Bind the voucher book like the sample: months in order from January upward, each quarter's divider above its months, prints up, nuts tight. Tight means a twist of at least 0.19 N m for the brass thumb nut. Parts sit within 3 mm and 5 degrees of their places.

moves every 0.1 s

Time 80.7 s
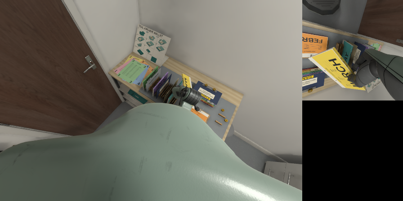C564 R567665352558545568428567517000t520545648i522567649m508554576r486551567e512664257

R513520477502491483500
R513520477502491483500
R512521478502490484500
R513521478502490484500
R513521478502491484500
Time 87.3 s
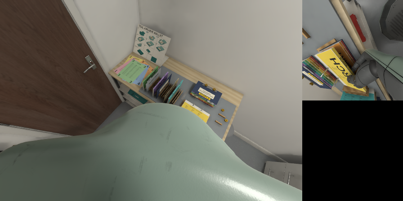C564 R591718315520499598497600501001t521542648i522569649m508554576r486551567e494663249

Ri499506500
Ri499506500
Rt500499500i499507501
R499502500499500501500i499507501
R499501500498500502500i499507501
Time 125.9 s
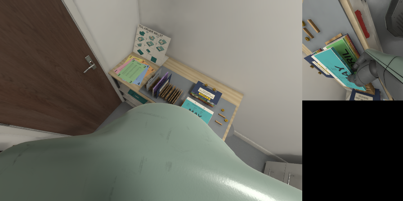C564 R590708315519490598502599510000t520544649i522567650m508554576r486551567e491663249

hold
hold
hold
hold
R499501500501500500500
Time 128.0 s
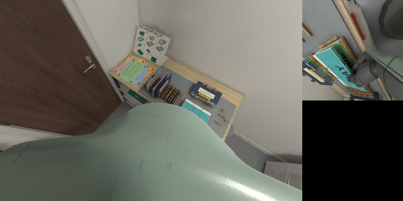C564 R590713316519500598495600501001t520542649i522569650m508554576r486551567e493663249

Rt500500499i500501500
Rt500497499i500502499
Rt500493500i499506499m500499503r500499503
Ri499508499m500499504r500497507
Rt500497500i499509500m500499509r500497508
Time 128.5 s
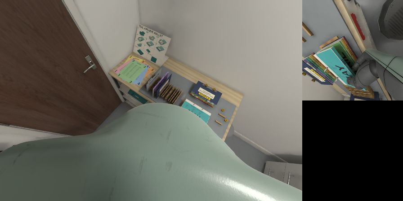C564 R590712316519500598496600501006t520536649i522570648m508553580r486549572e493663249

R499502501500500501500i499509501m500500506r500499507
R499503501499500502500t500501500i498510502m500501505r500500505
R499502500497500503500i498511502m500500503
R499502500494500504500m500500503r500500502
R500501501492499506500i498511502
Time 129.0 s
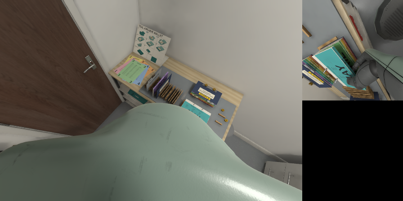C564 R590712316519507598491599494007t520537648i521573649m508553587r486549579e494663249

R500501501490499507500m500500502
R499501500490500507500i498510502
R499501500490500507500i498510502
R500500501490500507500m500499501
R500500501490499507500i499505501
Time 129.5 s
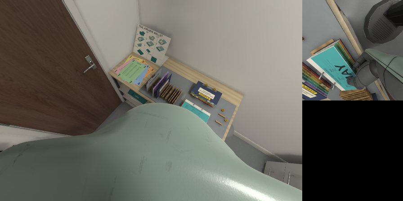C564 R590712316517526595480595478010t520537648i520580651m508553589r486549579e499664249

R500500500489499507500
R500500500489500507500i499503501
R499500500489500507500i500502501
R499500499490499507500i500502501
R497499497491499506500i500501500
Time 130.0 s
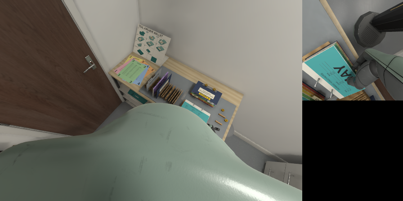C564 R590713315511547587468585458009t520537649i521578651m508552590r486549579e507664251

R488498489494501504500i499501500
R478495483498503503500
R470487492499507506500i500498499
R468481507498511509500i501497499
R470481519498514511500i501497499
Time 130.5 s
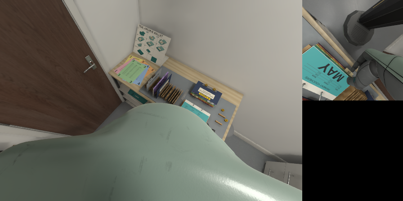C564 R576707313516554582452577459009t520537649i521577650m508552590r486549579e501664248

R472483526499515511500
R475483530499514511500
R476483532499514512500
R477484534499515512500
R478485536499515511500
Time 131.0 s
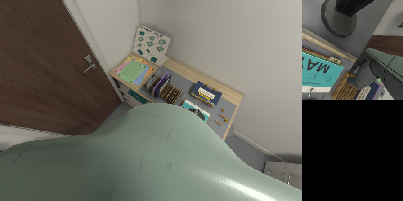C564 R563699329527562574427563474008t520537649i521576650m508552590r486549579e501664247

R479485537499514511500
R479486537500514512500
R480486538500514512500
R480486538499514512500
R480486538499515512500
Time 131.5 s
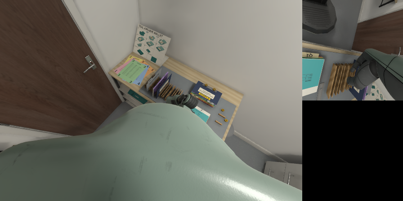C564 R552692349533571563411546496008t520537648i521576650m508552590r486549579e509664253

R481487539500515511500
R481488539500514511500
R481489539499514512500
R481490538499515512500
R481490539499515512500
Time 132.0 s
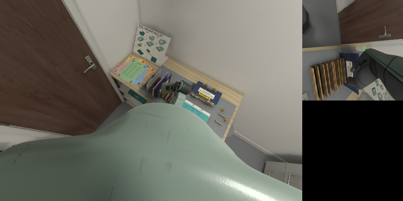C564 R542686368534579550406527521008t520537648i521576650m508552590r486549579e515663265

R481491540500515511500
R482493540500515511500
R482495539499515512500
R482498539499514512500
R483504538499514511500
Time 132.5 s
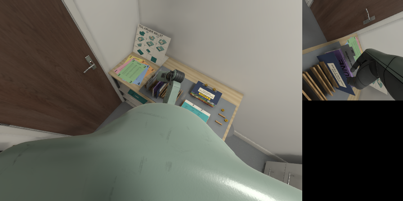C564 R532685389529588538412509547008t520537648i521576650m508552590r486549579e518660279

R485511536500515510500
R489521527500512508500
R493529518500507506500
R497528509501503503500
R499521503
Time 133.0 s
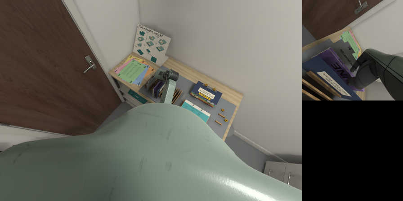C564 R528697399525591532420501560008t520537648i521576650m508552590r486549579e517658285

R500511500
R500503500
hold
hold
Rt500502500i500497500
Rt500504500i500495500
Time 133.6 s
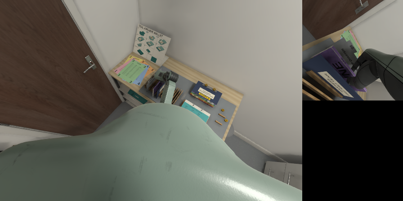C564 R528699399525591533420500560007t520537648i521575650m508552590r486549579e517658284

hold
Rt500504500i501495500
Rt500504500i501495500
Ri501495500
Rt499500500i500499500
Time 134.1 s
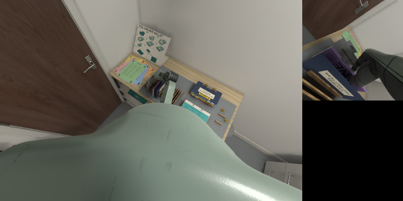C564 R528699399525591533420500560000t520542649i522568651m508552590r486549579e517658284

Rt501512496i502488495m500500498r500500499
Rt502524490i504476489m500499496r500500496
Rt504533485i506469484
R500492500t504531486m500500496r500500496
R500478500m500500496r500500497
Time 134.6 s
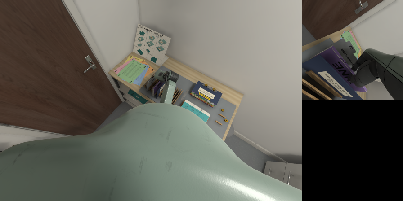C564 R528697399525591533420500560000t520545648i522567650m508552585r486549575e517658284

R500462500m500500496r500500497
R500451500m500500496r500501497
R500446500
R500444500m500500496r500501497
R501446499500500499500
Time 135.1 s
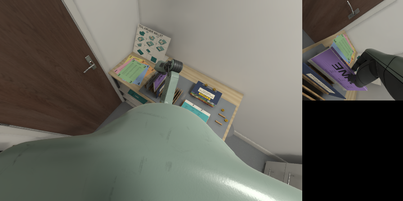C564 R528670399525591534420500560000t519545648i522567650m508552579r486550570e519655290

R503447497500498498500m500501497r500501497
R509456490500495494500
R516471481500492489500
R521485475501490486500m500501499r500501499
R523494473502489485500
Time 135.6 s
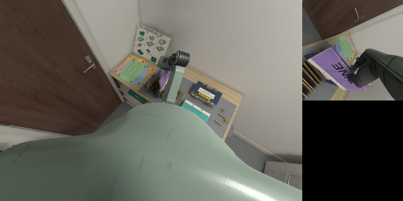C564 R536653390536584540414514549000t519545648i522567650m508554576r486551568e522653295

R522501473502489485500
R522505474501489485500
R522507474501489485500
R522509474502490485500
R521511474502490485500
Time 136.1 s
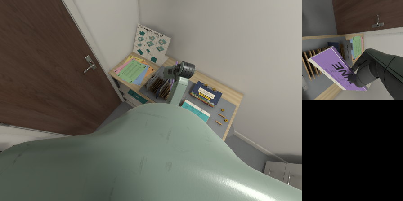C564 R548657376548571552413536532000t519545648i522567650m508554576r486552567e522658283

R521512474502489484500
R521512474502489484500
R521513474503490485500
R521514474503490485500
R521515474502490485500
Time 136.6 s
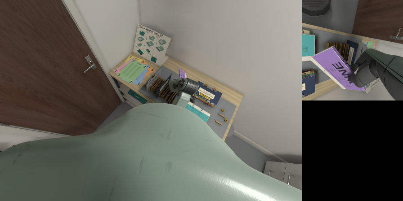C564 R560663363554553566421559517000t520545648i522567650m508554576r486552567e517663266

R520515474502490484500
R520516474503490484500
R520517474503490484500
R520517474503490484500
R519518474503491484500
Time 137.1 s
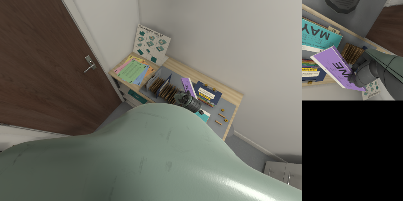C564 R572672349551533579439579507000t520545648i522567650m508554576r486552567e507664250

R518519474502491484500
R517520474502491484500
R516521474503491484500
R515521474503491484500
R514522474503491483500
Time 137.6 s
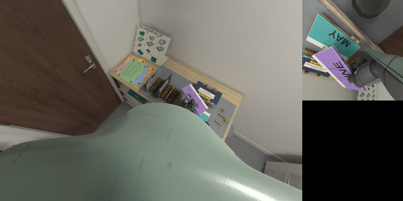C564 R581683335543514589464593502000t520544648i522567649m508554576r486552567e493663242

R513523475503492483500
R512523476503492484500
R512523476503492484500
R511524477503493484500
R509523478503494485500
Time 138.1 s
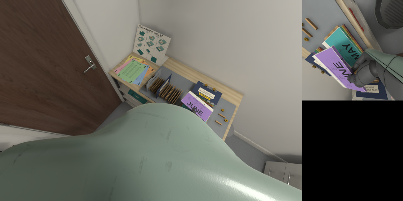C564 R587695322530497595493600505000t520544648i522567649m508554576r486552567e485661244

R508521480503494486500
R507517484502495488500
R505512489501496491500
R503508493501497494500
R502505496
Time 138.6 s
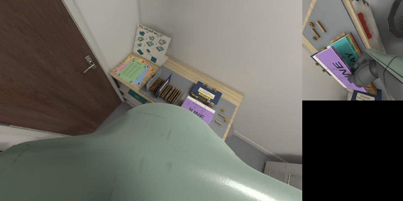C564 R589703315521489597509599509000t520544648i522567649m508554576r486552567e486662248

R500502498500500499500
hold
hold
hold
R501504500500500500500
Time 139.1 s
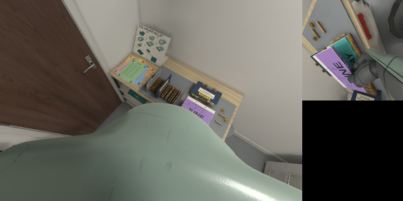C564 R589703315521490597509599508000t520544648i522567649m508554576r486552567e486662249

R501508500500500501500
R500510500499500502500
R500510501499500502500
R500508501
R500506500
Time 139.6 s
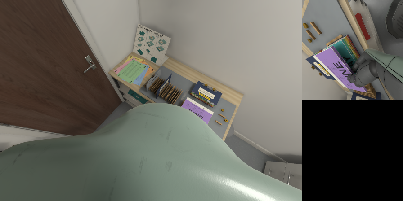C564 R590708315521492597506600507000t520544648i522567649m508554576r486552567e488662249

R500505499
R499505500500500500500
R499503500498500502500
R500500500495500504500
R501498501494500504500
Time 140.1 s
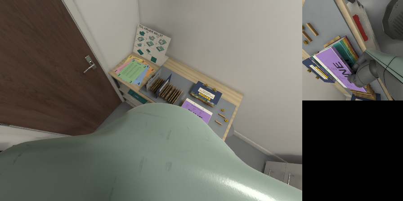C564 R590710315522498598502600502000t521544648i522567649m508554576r486552567e489662248

R501498501495500503500
hold
hold
R500499500500500500500t502524491i504477490
R500500500t500508497i501492497
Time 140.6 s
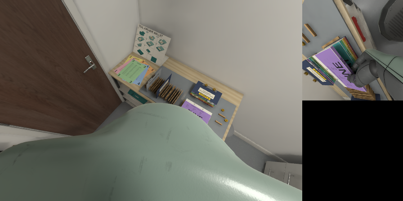C564 R589711315521502598499600498000t522544648i526567650m508554576r486552567e490663248

Rt499500500i499500500
Rt498500500i497501500
Rt499500500i499500500
Rt500500499i499500499
Rt500498499i499502499
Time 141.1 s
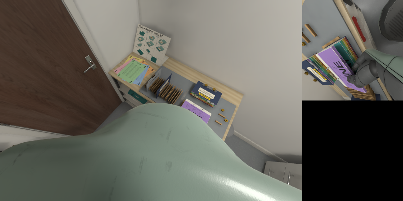C564 R590710315522502598500600498001t521542648i522569650m508554576r486552567e490663248

Rt500495499i499505499m500499503r500499503
Rt499495500i499507500m500500505r500499506
Rt499497501i498509501m500497507r500499506
R499502500500500501500i498509501m499499508r500499507
R499502500499500502500i498510502m499501505r500499506
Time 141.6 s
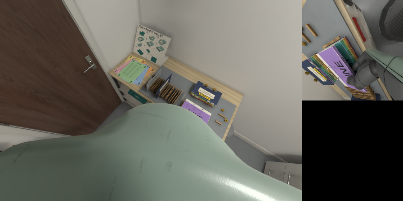C564 R590710315522503598500600497006t520537649i521571649m508551585r486550576e490663248

R499502500497500503500i498510502m500502504r500498505
R499502500494500505500i498510502m500500503
R499501500492500507500i498510502m500500503
R499501501491500508500
R499501501491500508500i498509501m500500501
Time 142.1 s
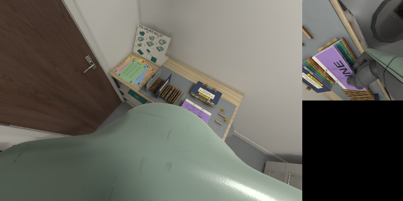C564 R590710316521518596489598484008t520537649i521576650m508553589r486548579e493663248

R499501500490500508500
R500500500490500508500
R500500501490500508500i499504500
R500500501490500508500i499502500
R499500500490500508500
